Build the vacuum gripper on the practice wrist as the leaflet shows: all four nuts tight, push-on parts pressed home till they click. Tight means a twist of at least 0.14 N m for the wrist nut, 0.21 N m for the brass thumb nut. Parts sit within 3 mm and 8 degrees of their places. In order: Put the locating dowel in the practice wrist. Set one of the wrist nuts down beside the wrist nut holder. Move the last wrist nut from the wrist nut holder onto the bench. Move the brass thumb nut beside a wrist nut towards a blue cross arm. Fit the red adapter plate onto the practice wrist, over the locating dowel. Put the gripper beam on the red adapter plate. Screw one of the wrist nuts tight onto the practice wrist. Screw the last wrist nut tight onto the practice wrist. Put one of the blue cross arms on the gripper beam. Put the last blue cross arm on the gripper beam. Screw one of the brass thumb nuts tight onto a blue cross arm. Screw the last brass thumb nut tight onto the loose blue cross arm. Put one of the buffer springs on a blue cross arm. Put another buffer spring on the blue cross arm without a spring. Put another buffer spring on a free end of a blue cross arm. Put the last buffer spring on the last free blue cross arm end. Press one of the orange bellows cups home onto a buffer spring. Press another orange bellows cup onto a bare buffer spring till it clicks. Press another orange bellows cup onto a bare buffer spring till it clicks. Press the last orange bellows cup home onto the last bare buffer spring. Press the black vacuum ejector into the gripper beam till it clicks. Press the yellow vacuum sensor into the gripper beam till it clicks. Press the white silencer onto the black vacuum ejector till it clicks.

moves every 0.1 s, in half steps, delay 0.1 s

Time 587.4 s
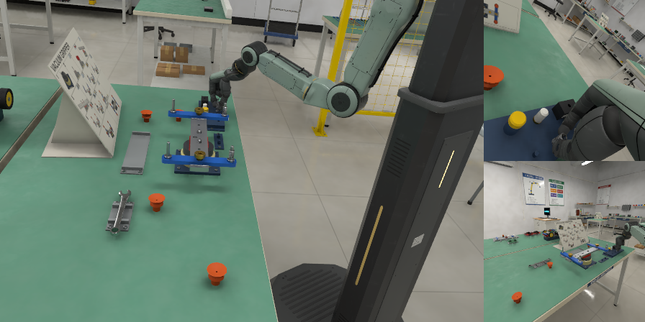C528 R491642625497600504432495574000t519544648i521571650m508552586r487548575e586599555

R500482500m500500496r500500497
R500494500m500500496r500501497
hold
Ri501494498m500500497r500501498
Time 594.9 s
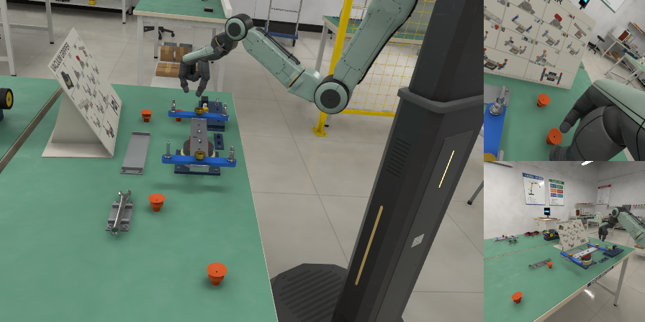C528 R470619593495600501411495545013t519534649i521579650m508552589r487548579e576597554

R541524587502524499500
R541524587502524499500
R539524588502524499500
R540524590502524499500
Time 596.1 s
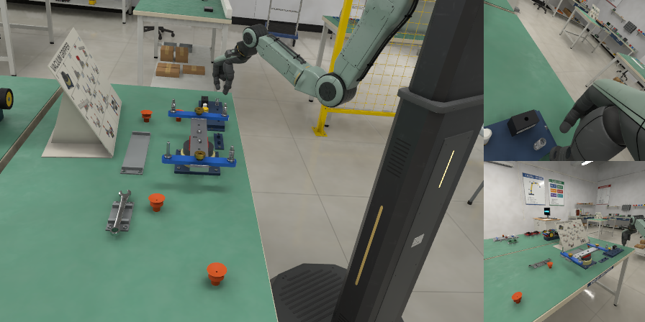C528 R492633643497600503439496579013t519534649i521579650m508552589r487548579e579596565

hold
hold
R490512492
R484526484500502500500
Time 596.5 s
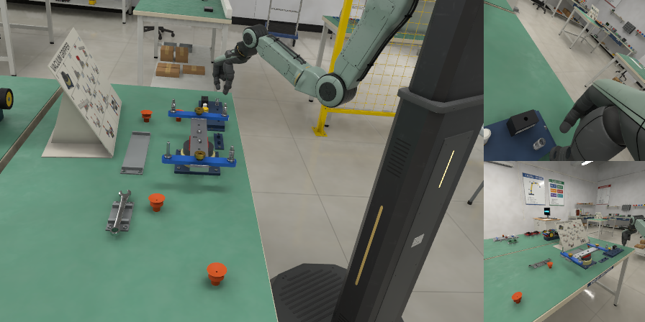C528 R492633643497600504439495579013t519534649i521579650m508552589r487548579e579596565

R485532486
R490530492
R495530496
R499526498
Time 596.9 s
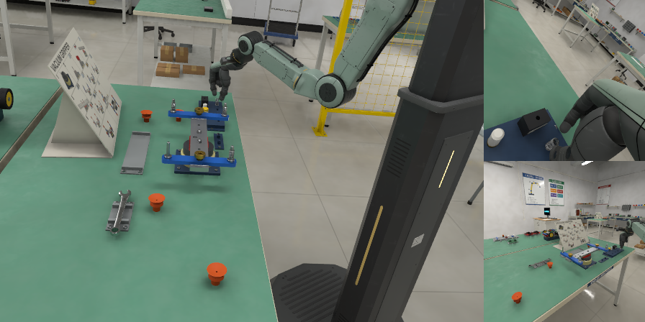C528 R489639640498600504439495579013t519534649i521579650m508552589r487548579e579596563

R502514499
hold
hold
hold
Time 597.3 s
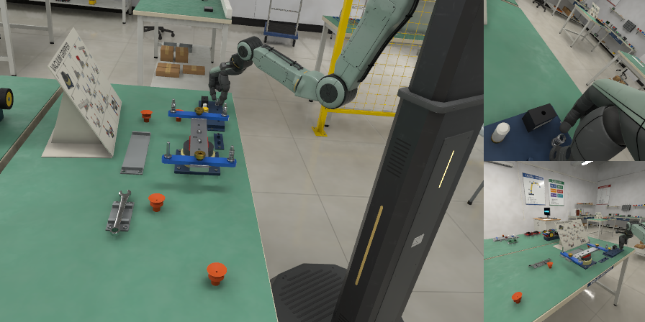C528 R489642640497600504439495579013t519534649i521579650m508552589r487548579e579596563

Rt500503500i500498500
Rt500506500i500495500
Rt500506500
Rt500506500i501495500
Rt500506500i501495500
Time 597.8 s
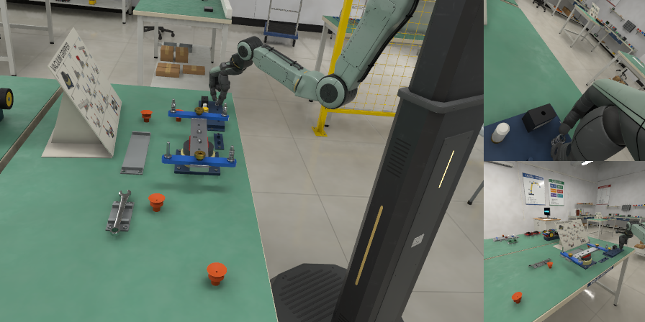C528 R489642640497600504439495579005t520539649i521574650m508552589r487548579e579596563

Rt500506500i501495500
Rt500501500i500499500
Rt500504498i500496498r500500499
R500498500t501507497i501493497m500500497r500500496
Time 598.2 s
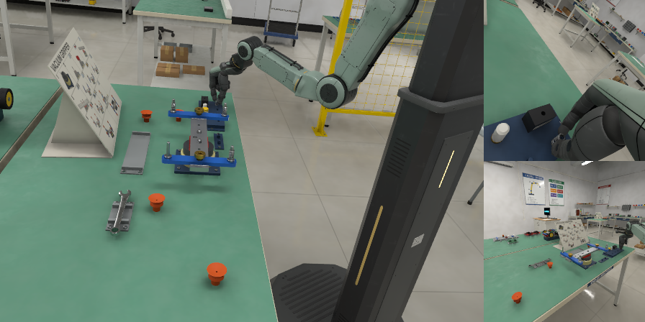C528 R489642640497600504439495579001t520542650i521572651m508552589r487548579e579596563

R498488501m500500496
R498476501t500507498r500500496
R500482500i501494499m500500496r500500497
Rm500500496r500500497
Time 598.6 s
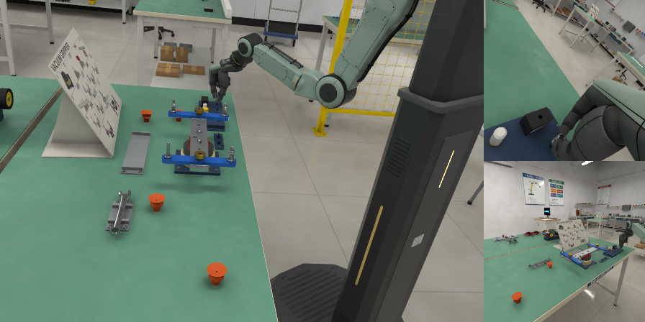C528 R489639640497600504439495579000t520543649i522571650m508552585r487548575e579596563

Rm500500496r500501497
R500500500m500500496r500501497
R499496498
R500474496500494500500m500501497r500501498
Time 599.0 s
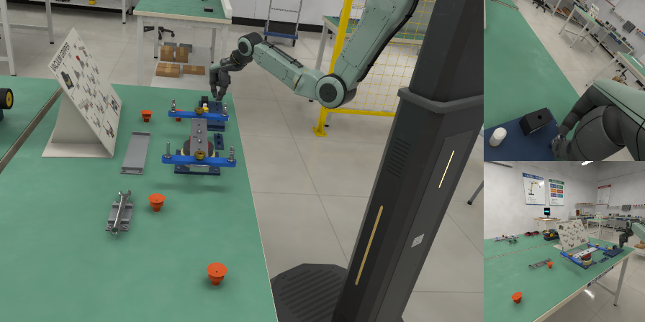C528 R489639640497600504439495579000t520543649i522571650m508552580r487549571e579596563

R497450488500488500500
R495434468500484500500
R491430447500480500500
R488440426500478500500
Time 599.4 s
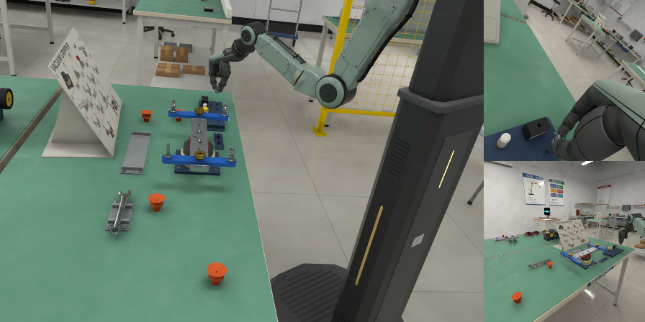C528 R488627635496600504432495573000t520543649i522571650m508553578r487550570e579596563

R483454410497476499500
R484468403497476499500
R481480399499476498500
R482486396499476498500
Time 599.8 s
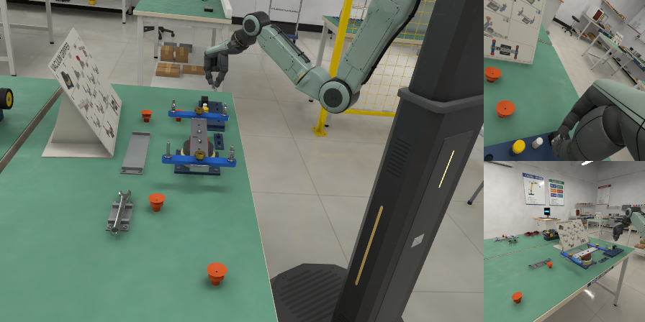C528 R484617612496600504419494558000t520543649i522571650m508553578r487550570e581598557

R482488396497476499500
R482490396498476501500
R480490397498478501500
R482492396497478499500
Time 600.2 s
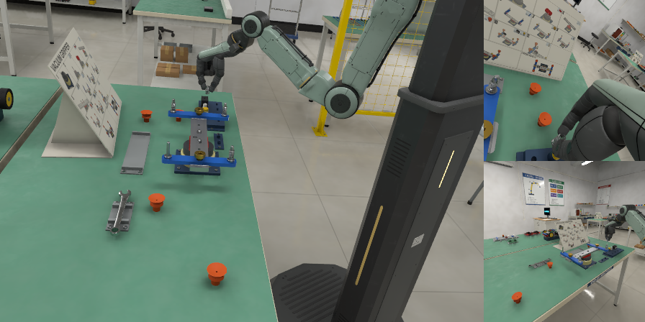C528 R481615589495600503410494543000t520543649i522571650m508553578r487550570e584599551

R482490396497476499500
R480490397497476499500
R481492399497476499500
R483492398498476501500
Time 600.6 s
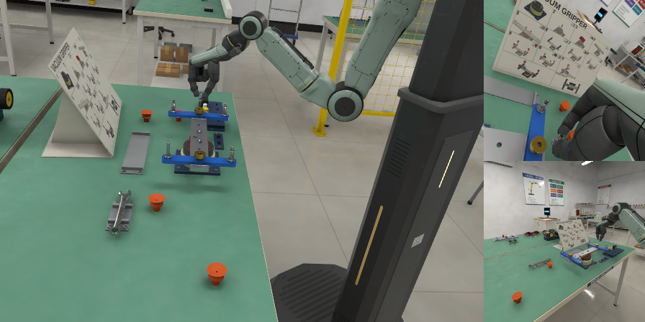C528 R477613569495600502404495528000t520543649i522571650m508553578r487550570e584599548

R482490396498478501500
R482490396497478499500
R480490397497476499500
R480490397498476501500
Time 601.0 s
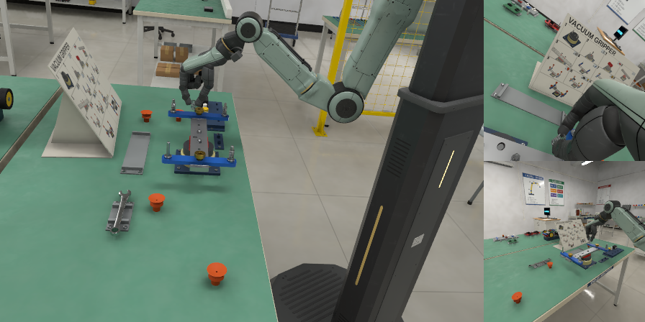C528 R473610543495600501400495508000t520543649i522571650m508553578r487550570e580598544

R481490399498478501500
R481488399497478499500
R482488396497476499500
R480490397498476501500
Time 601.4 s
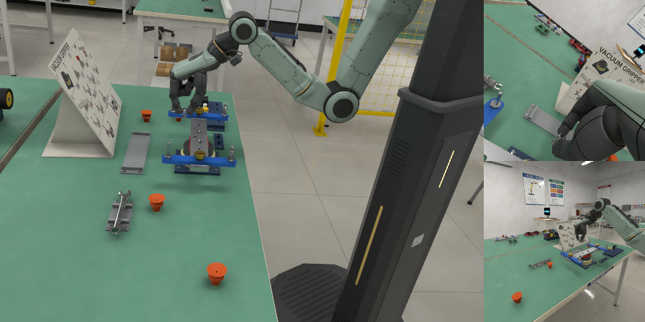C528 R470608523495600500400495493000t520543649i522571650m508553578r487550570e576597540

R481490399498478501500
R483494405498478501500
R486500415500480500500
R490508436498484501500
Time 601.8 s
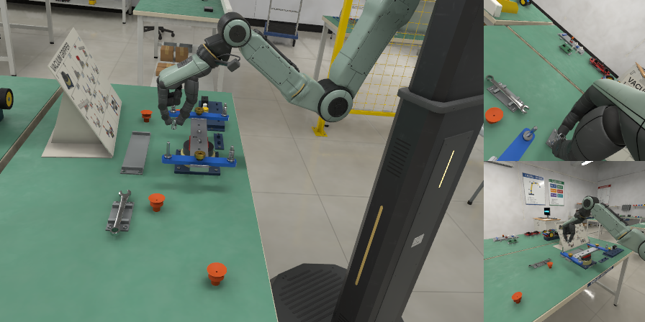C528 R466607501495600499403495476000t520543649i522571650m508553578r487550570e569595534

R492514460498490501500
R497512483t502506499i501493498r500501500
R499504498497498499500
hold
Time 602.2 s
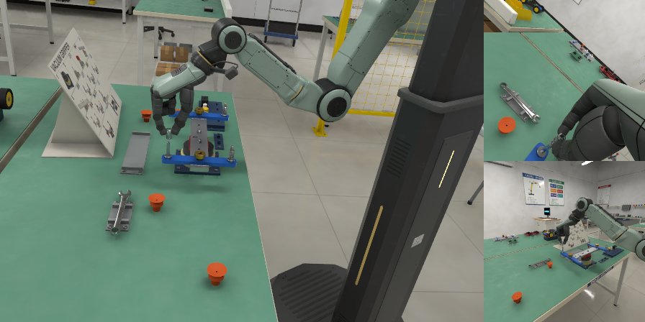C528 R465609493495600499405495470000t520543649i522571650m508553578r487551569e567593531

hold
R500508500
R500518500501500502500t499507498
R498520501
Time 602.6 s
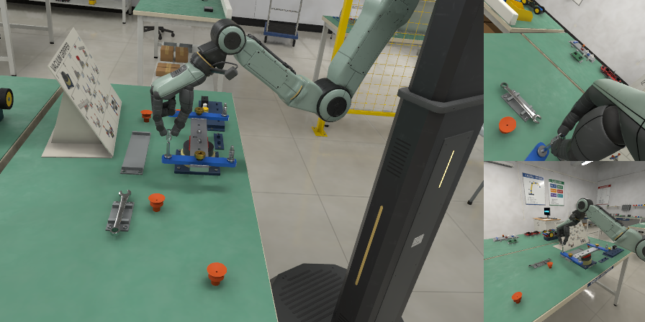C528 R465610493495600498405495470000t521543649i522571650m508553578r487551569e567594532

R501516502
R500508500
R500502500
hold
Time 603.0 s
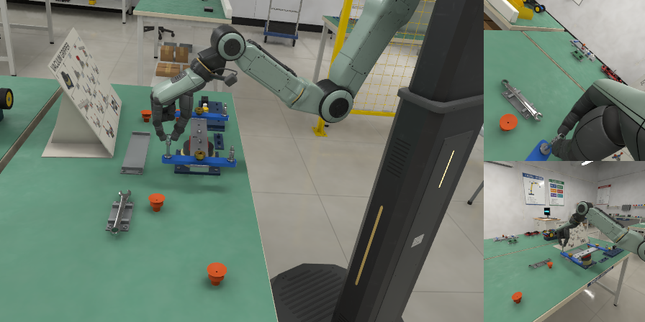C528 R465613493495600499405495470000t520543649i522571650m508553578r487551569e569594532

hold
R500512500
R500526500
R500530500
R500526500
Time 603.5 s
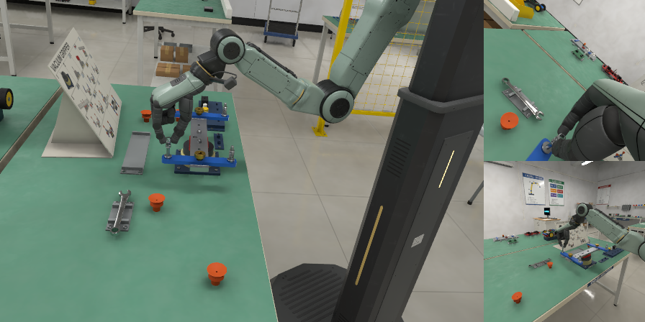C528 R465616493495600499405495470000t520543649i522571650m508553578r487551569e570595533

R500520500
R501514502
R501508502
R500502500
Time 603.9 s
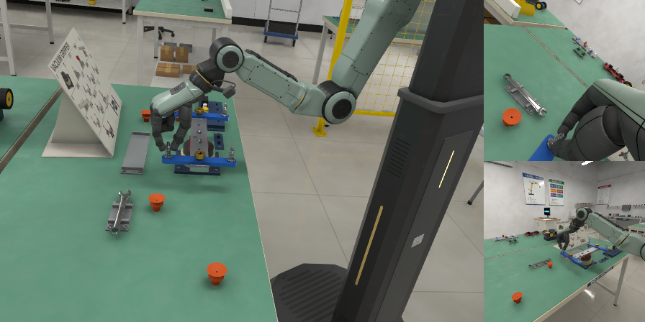C528 R465621493495600499405495470000t520543649i522571650m508553578r487551569e571595533

hold
hold
Rt500503499i500497499
Rt501500500i500499500
Rt500499500i500501500
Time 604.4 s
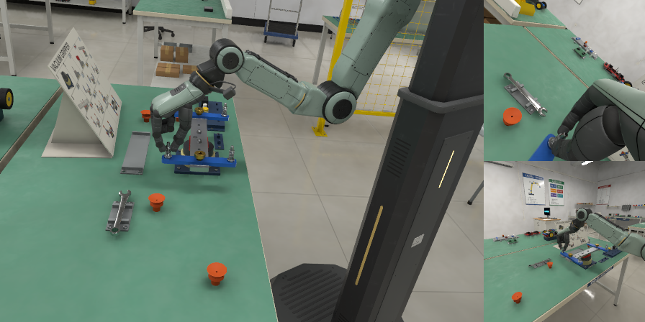C528 R465621493495600499405495470000t520543649i521571650m508553578r487551569e571595533

hold
Rt500499500i500501500
Rt500499500i500501500
Rt500495500i500505500m500500501
Rt500492500i499507500m500500502r500498505
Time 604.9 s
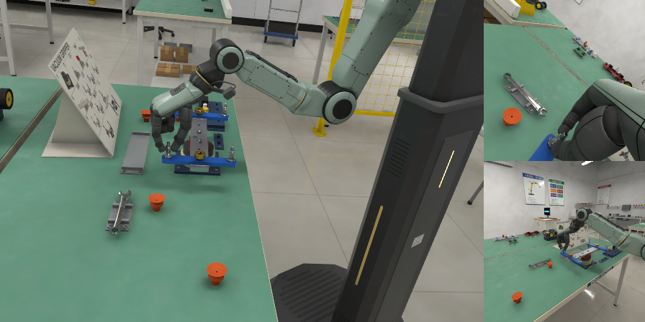C528 R465621493495600499405495470003t520541649i522573650m508553578r487551569e571595533

Rm500497505r500498507
Rt499496500i499502500m499499508r500498508
hold
Rr500500503
